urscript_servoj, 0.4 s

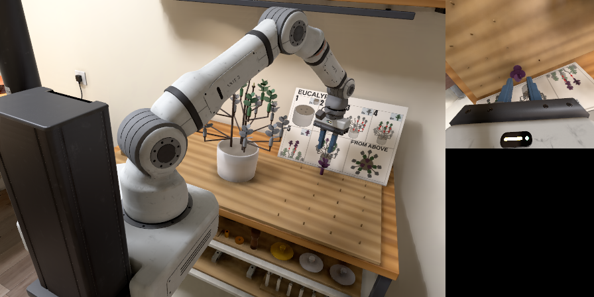R joints 26 54 71 0 55 -7, 659 -296 978, -1 0 -100, 33 94 0, 29. Torso joints 613. Base. Camera -368 -353 1466, 80 36 -48, 44 -90 5
servoj([0.4568, 0.9492, 1.2384, -0.0067, 0.9664, -0.1147])
rq_move(188)
set_torso([0.613])
set_base([0.000, 0.000, 0.0000])

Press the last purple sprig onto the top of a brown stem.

servoj([0.4679, 0.9913, 1.2120, 0.0005, 0.9433, -0.1181])
set_base([0.000, 0.000, -0.0001])
